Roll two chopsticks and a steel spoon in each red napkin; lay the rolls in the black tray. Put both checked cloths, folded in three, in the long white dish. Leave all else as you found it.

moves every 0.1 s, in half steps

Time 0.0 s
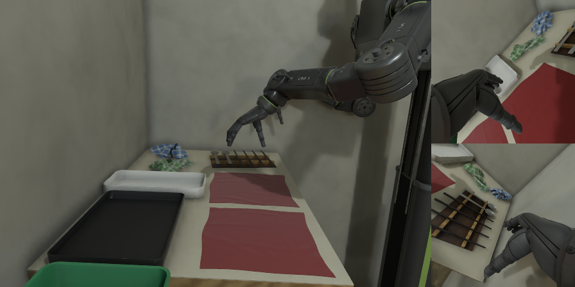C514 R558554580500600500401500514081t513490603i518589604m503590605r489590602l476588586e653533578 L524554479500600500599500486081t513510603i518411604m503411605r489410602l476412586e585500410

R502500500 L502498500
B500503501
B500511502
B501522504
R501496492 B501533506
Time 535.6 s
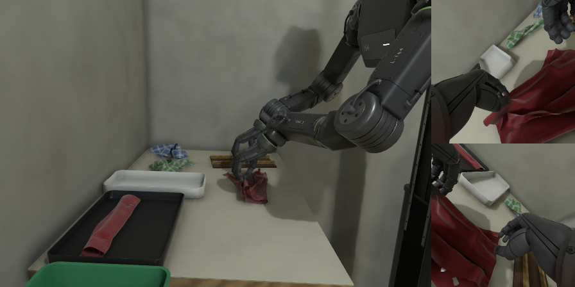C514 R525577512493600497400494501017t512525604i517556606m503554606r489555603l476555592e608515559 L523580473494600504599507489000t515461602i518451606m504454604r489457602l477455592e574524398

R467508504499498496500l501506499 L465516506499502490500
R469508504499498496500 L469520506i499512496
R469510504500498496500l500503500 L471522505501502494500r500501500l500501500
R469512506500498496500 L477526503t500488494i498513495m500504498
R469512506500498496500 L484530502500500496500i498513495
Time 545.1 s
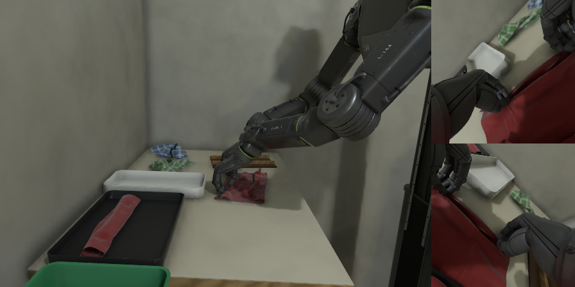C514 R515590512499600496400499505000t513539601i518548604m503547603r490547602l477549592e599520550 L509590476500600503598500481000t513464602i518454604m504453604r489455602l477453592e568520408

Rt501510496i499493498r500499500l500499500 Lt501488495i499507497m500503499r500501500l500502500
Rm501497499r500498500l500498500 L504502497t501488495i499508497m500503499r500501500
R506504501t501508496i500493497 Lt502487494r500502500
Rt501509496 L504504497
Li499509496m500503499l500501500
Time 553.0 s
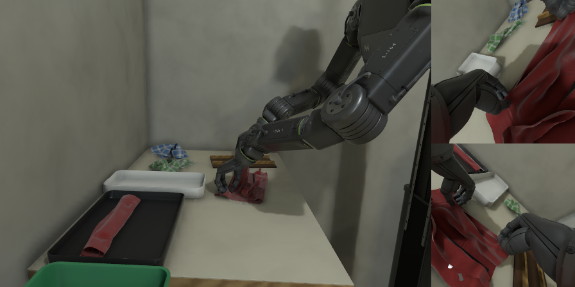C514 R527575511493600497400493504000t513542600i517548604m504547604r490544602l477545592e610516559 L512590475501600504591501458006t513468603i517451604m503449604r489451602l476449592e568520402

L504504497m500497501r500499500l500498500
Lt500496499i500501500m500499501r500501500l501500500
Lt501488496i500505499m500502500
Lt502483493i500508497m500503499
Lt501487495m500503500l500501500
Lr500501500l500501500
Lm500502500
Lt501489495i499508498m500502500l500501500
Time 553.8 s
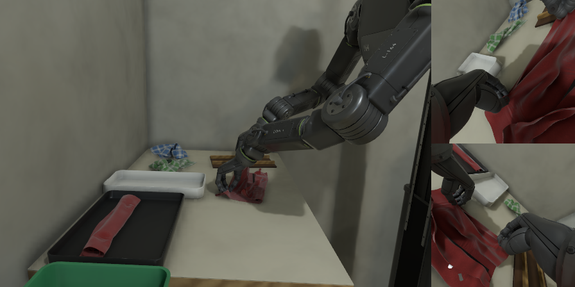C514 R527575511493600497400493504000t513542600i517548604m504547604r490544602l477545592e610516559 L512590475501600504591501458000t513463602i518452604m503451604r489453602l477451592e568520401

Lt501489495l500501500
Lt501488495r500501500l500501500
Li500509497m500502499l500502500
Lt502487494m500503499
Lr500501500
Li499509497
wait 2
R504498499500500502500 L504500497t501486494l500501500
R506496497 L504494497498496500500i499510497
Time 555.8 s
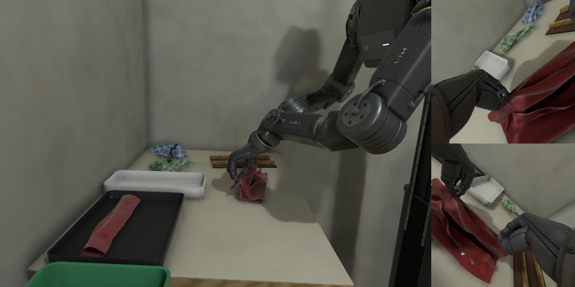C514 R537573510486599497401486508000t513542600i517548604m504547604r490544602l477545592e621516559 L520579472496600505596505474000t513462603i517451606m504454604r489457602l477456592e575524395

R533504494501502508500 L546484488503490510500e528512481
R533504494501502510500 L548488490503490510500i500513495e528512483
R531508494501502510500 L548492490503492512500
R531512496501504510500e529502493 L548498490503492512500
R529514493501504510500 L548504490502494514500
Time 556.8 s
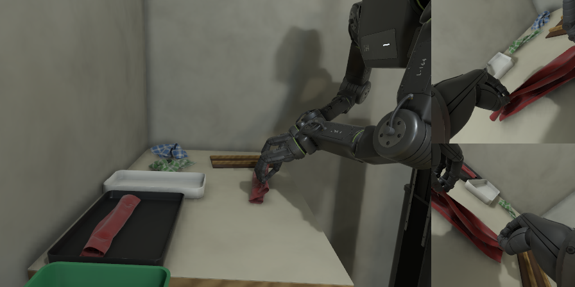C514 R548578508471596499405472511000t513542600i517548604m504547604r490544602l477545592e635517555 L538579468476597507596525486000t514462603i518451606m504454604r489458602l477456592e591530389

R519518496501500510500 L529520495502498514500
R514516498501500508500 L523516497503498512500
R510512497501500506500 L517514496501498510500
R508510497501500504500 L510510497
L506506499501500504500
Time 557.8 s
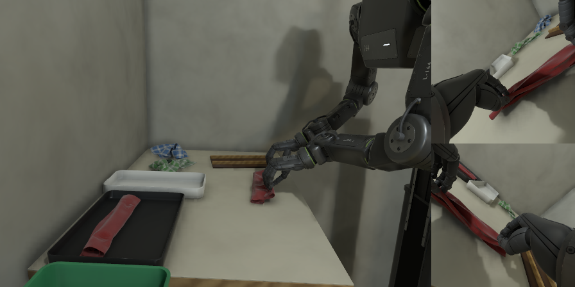C514 R551582508465594500407466511000t513542600i517548604m504547604r490544602l477545592e639518552 L543583468467594508593534488000t514462603i518451606m504454604r489458602l477456592e595531389

hold
hold
hold
hold
hold
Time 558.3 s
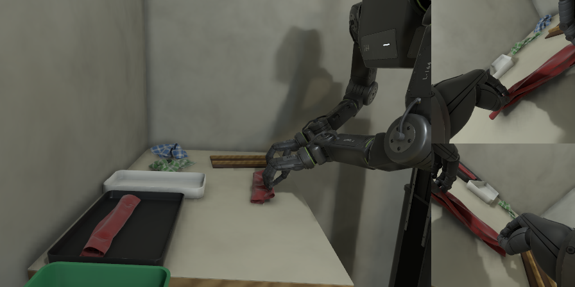C514 R551582508465594500407466511000t513542600i517548604m504547604r490544602l477545592e639518552 L543583468467594508593534488000t514462603i518451606m504454604r489458602l477456592e595531389

hold
hold
hold
hold
hold
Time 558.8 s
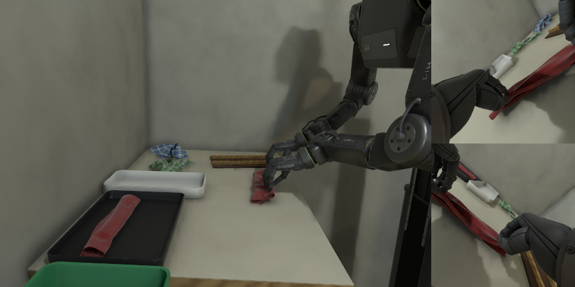C514 R551582508465594500407466511000t513542600i517548604m504547604r490544602l477545592e639518552 L543583468467594508593534488000t514462603i518451606m504454604r489458602l477456592e595531389

hold
hold
hold
hold
hold
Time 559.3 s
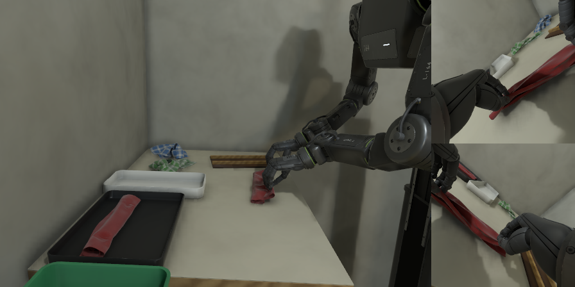C514 R551582508465594500407466511000t513542600i517548604m504547604r490544602l477545592e639518552 L543583468467594508593534488000t514462603i518451606m504454604r489458602l477456592e595531389

hold
hold
hold
hold
hold
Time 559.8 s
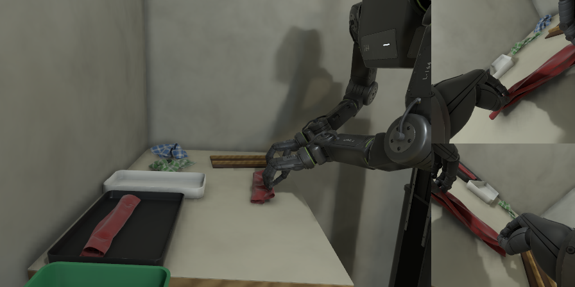C514 R551582508465594500407466511000t513542600i517548604m504547604r490544602l477545592e639518552 L543583468467594508593534488000t514462603i518451606m504454604r489458602l477456592e595531389

hold
hold
hold
hold
hold
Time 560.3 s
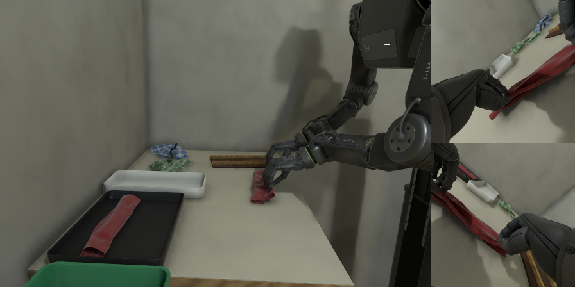C514 R551582508465594500407466511000t513542600i517548604m504547604r490544602l477545592e639518552 L543583468467594508593534488000t514462603i518451606m504454604r489458602l477456592e595531389

hold
hold
hold
hold
hold
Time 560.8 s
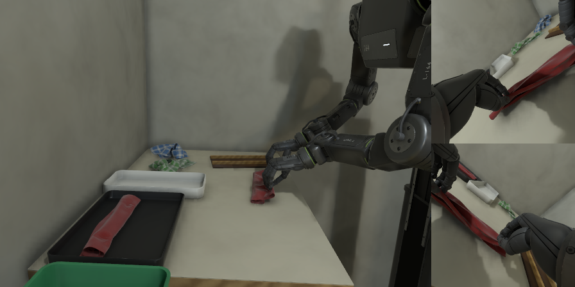C514 R551582508465594500407466511000t513542600i517548604m504547604r490544602l477545592e639518552 L543583468467594508593534488000t514462603i518451606m504454604r489458602l477456592e595531389

hold
hold
R504500499 L504500499
R508504499 L506502497
R512508497 L513506496
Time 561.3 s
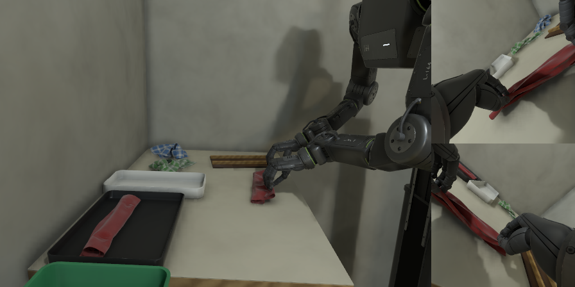C514 R552582508465594500407466511000t513542600i517548604m504547604r490544602l477545592e639518552 L543583468467594508593534488000t514462603i518451606m504454604r489458602l477456592e596531389

R517510496502500500500 L515508496
R519512496 L517508496e504500500
R519514496 L517508496500498500500e502500500
R519514496 L517510496
R519514496 L517512496
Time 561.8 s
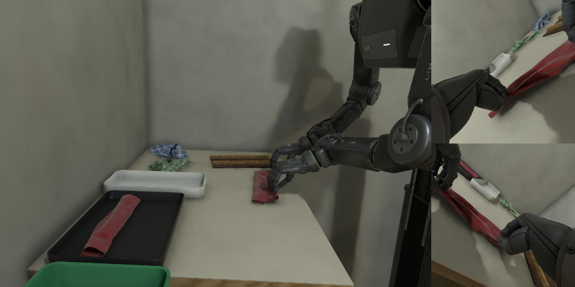C514 R555585507465594500407466511000t513542600i517548604m504547604r490544602l477545592e642518550 L547586467467594508593534489000t514462603i518451606m504454604r489458602l477456592e597531389

R518514498 L517512496
R518514498 L517510496
R516512498 L515510496
R512508497 L510508497
L506504497
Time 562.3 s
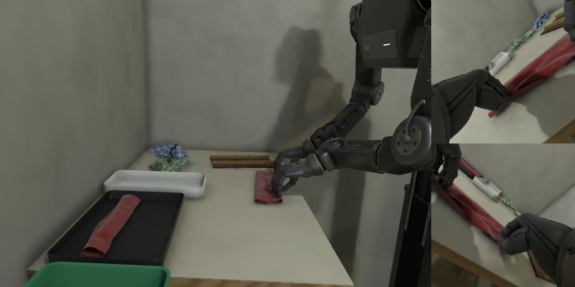C514 R558588507465594500407466511000t513542600i517548604m504547604r490544602l477545592e644518549 L549588467467594508593534489000t514462603i518451606m504454604r489458602l477456592e599532389

hold
hold
hold
hold
hold
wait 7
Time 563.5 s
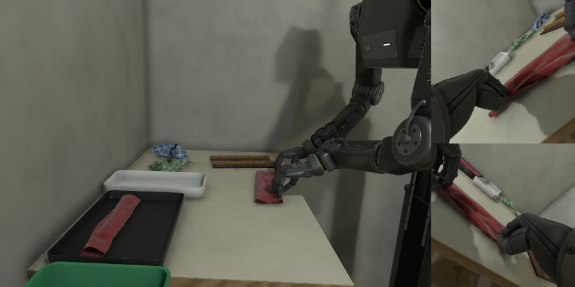C514 R558588507465594500407466511000t513542600i517548604m504547604r490544602l477545592e644518549 L549588467467594508593534489000t514462603i518451606m504454604r489458602l477456592e599532389

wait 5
Lm500503499
Rt501504498i500493498m500498499r500502500l500502500 Lt501489495i499510496m500502499r500498500l500499500
Rt500494502i500499500m500502500r500506500l500505500 Lt500500499i499503498m500497500r500494500l499494501
Rt499485504i500504501m500506501r500507500l500506500 Lt499511501i499497499m500493501r500493500l500491500
Rt499483504i500506500m500507501r500508500l499508500 Lt499514502i500495500m500493501r500492500
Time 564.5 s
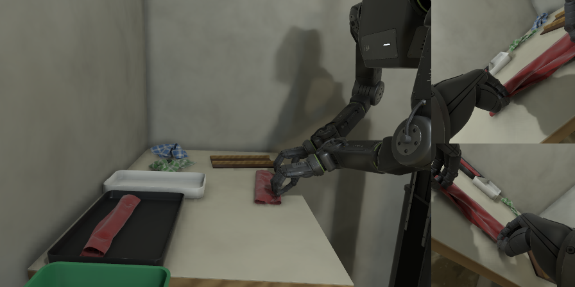C514 R558588507465594500407466511003t513534603i518549605m503550605r490549602l477550592e644518549 L549588467467594508593534489003t513466603i517451605m504450605r489452602l476449592e599532389

Rt500486503l500506500 Lt499514502i500494500r500493500l500494500
Rt500494501i500503500 Lt500507501i500497500l500496500
Lt500502500i500499500
Rr500501500
Lt500499500
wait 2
R506494499 L506494499
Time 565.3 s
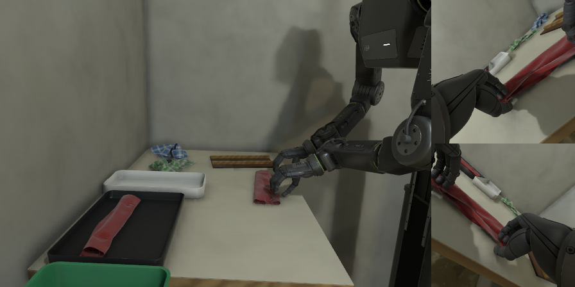C514 R559588507465594500407466511016t513525604i518554605m503554605r489554602l477555592e644518549 L549588467467594508593534489016t513475604i518446605m504446605r489446602l476444592e599532389

R510488497500500498500 L510488497
R517476496499500494500 L516478498499502496500e515500490
R517466496499500490500 L517468496499502492500e526502489
R506460499498500486500 L510462499497502488500e521500491
R494460501498502484500t500497500i500503500m500503500r500503500l500504500 L500462500498502484500t500503500i500497500m500497500r500496500l500497500e515502496
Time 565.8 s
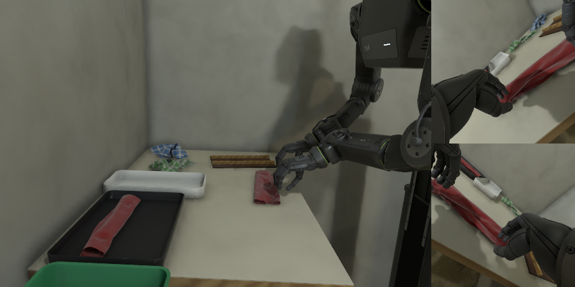C514 R561583507470595500405470511016t513525604i518554605m503554605r489554602l477555592e644515553 L552583466471595507595530488016t513475604i518446605m504446605r489446602l476444592e602532387

R482466502498502482500t500491500i500509500m500509500r500509500l500509500 L488468501498500482500t500509500i500491500m500491500r500491500l500491500e508502503
R476474501498502480500t500486500i500514500m500514500r500513500l500513500 L482474502498500482500t500514500i500486500m500486500r500487500l500489500e503502508
R469484502498502480500t500487500i500513500m500513500r500513500l500513500 L478482501496500481500t500513500i500487500m500487500r500489500l500488500e498502514
R466492502498502480500 L475490503496502481500r500492500l501492500e492502517
R459496503496500479500 L469496502496502481500
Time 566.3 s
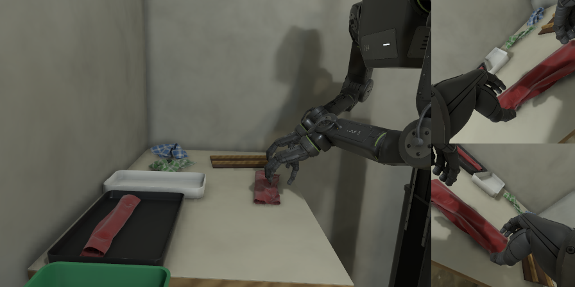C514 R555578507486599499402486513046t512510604i518569605m503569605r489570602l477572592e637515557 L548578467486599505598515486046t513490604i518431605m504431605r489431602l477429592e602532389

R455498503496500479500 L465498504498500482500
R451500502498500482500 L459500505498500482500t500501500l500499500
R451502502498502484500 L459502505498500482500
R460502501497502488500 L463502504498500486500
R470500500499500492500 L473502503499500490500
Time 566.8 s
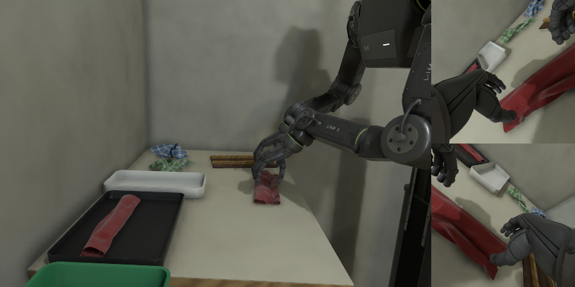C514 R546579508498600497401499514048t512509604i518569605m503570605r489570602l477572592e625518556 L540579468498600503599502486048t512491604i518430605m504430605r489430602l477428592e596532393

L486500500
R494498497500500498500 L494498499
hold
hold
hold
R500502500 L500502498500500498500t500497500i500503500m500503500r500503500l500502500
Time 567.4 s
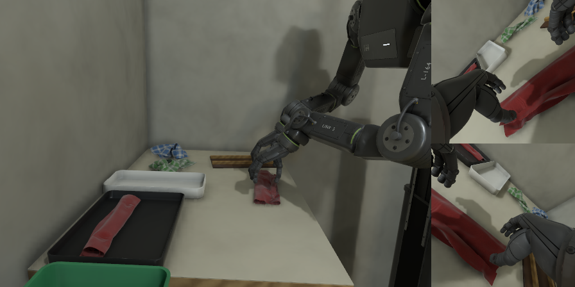C514 R544579508500600496401500514048t512509604i518569605m503570605r489570602l477572592e623518556 L539579468500600503599501486048t512491604i518430605m504430605r489430602l477428592e594531394

R498506500 L496504500t500494500i500505500m500505500r500505500l500505500
R496510500500500498500 L492510499t500495500i500505500
R496514500 L490514501500500498500t500496500i500502500m500501500l500503500
R494518499 L490516501t500499500i500501500m500501500
R496520500 L490516501500500498500t500497500i500502500m500501500l500501500
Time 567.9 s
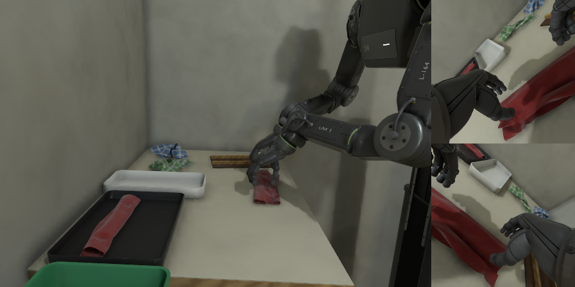C514 R543581508501600497401501514048t512509604i518569605m503570605r489570602l477572592e622519555 L537581469501600503599499486038t513486604i518435605m504435605r489435602l477433592e593531395

R496518500 L492518499t501492499i500505500m500503500
R498518500500500500500 L494520499500500498500t500501500i500501500m500501500
R498518500 L496522500t500502500i500499500
R500520500 L498522500
R500520500 L500522498
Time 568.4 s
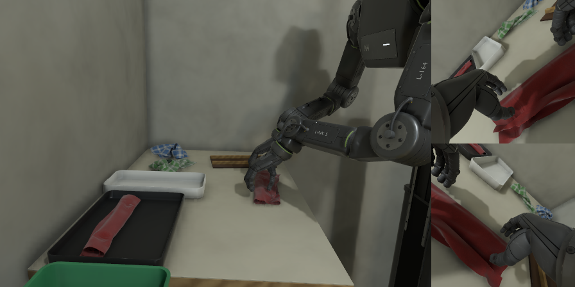C514 R542586508501600496401501514048t512509604i518569605m503570605r489570602l477572592e621520553 L535586469503600503599498486036t513485604i518436605m504436605r489435602l477434592e592531397

R502520498e492502497 L502520498
R502516498e494502499 L502516498
R502512498e496500500 L502512498
Re498502498 L502508498
R502502498
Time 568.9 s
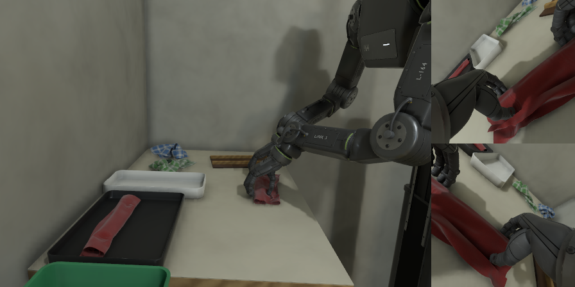C514 R542589508501600496401501514048t512509604i518569605m503570605r489570602l477572592e621521553 L535589469503600503599498486036t513485604i518436605m504436605r489435602l477434592e593531397

hold
hold
Rt500502500i500497500m500497500r500497500l500498500 Lt500499500i500502500m500502500r500502500l500502500
Rt500505500i500498500m500499500r500494500l500494500 Lt500495500m500501500r500506500l500506500
Rt500502500i500498500m500498500r500498500l500499500 Lt501490498i500505499m500503499r500506500
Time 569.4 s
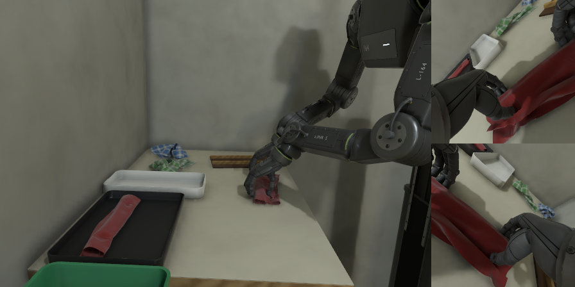C514 R542589508501600496401501514044t513512604i518568605m503568605r489566602l477568592e621521553 L535589469503600503599498486033t513483604i518438605m504437605r489439602l477437592e593531397

Rt500505500i500498500r500495500l500496500 Lt501486497i500507499m500504499r500505500l500505500
Rt501509499i500495500m500497500l500496500 Li500507499r500504500l500503500
Rt501514498i500493499m500496499r500496500 Lt500492499m500503500l500503500
Rt501513497i500493499m500495499r500496500l500496500 Li500504500m500503500r500503500l500503500
Rt500510498i500493499m500495499r500496500l500496500 Lt500496500i500503500m500503500r500503500l500503500
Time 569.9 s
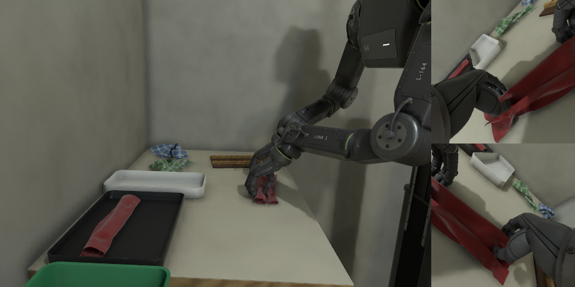C514 R542589508501600496401501514026t513524603i518561604m503564604r489562602l477563592e621521553 L535589469503600503599498486013t514469602i518446604m504443604r489444602l477443592e593531397

Rt500507499i500494500m500496500r500496500l500496500 Li500504500m500504500r500504500l500504500
Rt501505499i500494499m500496500r500496500l500496500 Lt500496499i500504499m500504500r500504500l500504500
Rt501503500i500496500r500496500l500496500 Lt500496499i500504499l500504500
Rt500503500i500496500m500497500r500496500l500496500 Lt500495499i500505499m500503500r500503500
Rt500503500m500497500 Lr500503500l500502500
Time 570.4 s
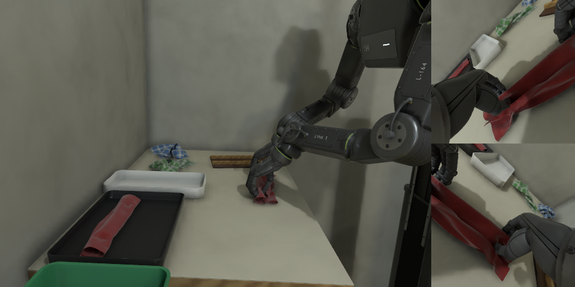C514 R542589508501600496401501514015t513530602i518556605m503558604r489555602l476557592e621521553 L535589469503600503599498486007t514467602i518448604m504447605r489448602l476448592e593531397

Rt500504499i500496499m500497500r500497500l501498500 Lt500495499m500503500
Rt500504499i500495499m500497500r500497500l501497500 Li499505499m500503499r500503500l501502500
Rt500504499m500497500 Lt500494498r500503500
Rr500498500 L502502498i500505499m500503499r500504499l500502500
Rt501503500i500496500m500498500r500498500l500498500 Ll500502500
